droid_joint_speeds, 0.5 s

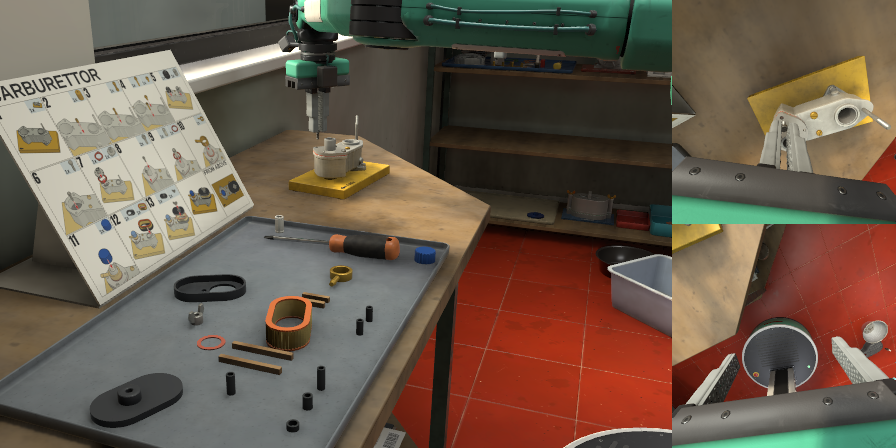R joints 102 37 -85 115 -76 97 -101, 488 -119 258, 0 0 -100, 0 -100 0, 110. L joints 92 19 -96 59 94 -86 18, 755 139 119, -1 1 -100, -37 -93 0, 7. Torso joints 564. Base. Camera -62 1171 404, 56 -75 -34, -80 -60 1

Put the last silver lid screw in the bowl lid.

[-0.02, 0.00, -0.01, 0.01, -0.02, -0.02, 0.00, 0.00, -0.03, -0.01, -0.01, -0.01, -0.01, 0.03, 0.00, 1.00, 0.012, 0.000, 0.000, 0.000]
